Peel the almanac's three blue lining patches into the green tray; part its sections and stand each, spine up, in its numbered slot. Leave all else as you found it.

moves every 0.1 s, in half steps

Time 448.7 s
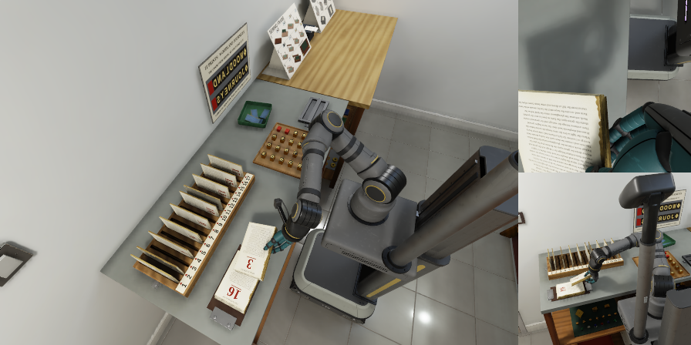C554 R499689316421555473552584518010t512529603i517552604m503551605e547638395

Rm501493497 B499489500
B499489500
B499489500
B499489500
B499490501
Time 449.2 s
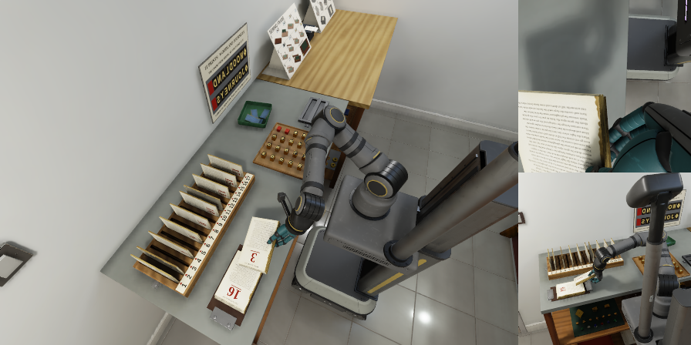C554 R502689321421555473552584518010t512529603i517552604m504551605e550638400

B499491501
B499492500
Rt501520492 B500493499
B500493500
B500495500
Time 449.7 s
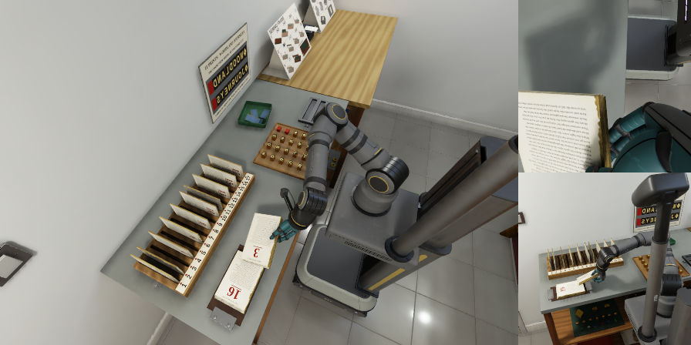C554 R504689324421555473552584518010t512529604i517552604m504551605e552638404

B499496500
hold
hold
B500499500
B500498500
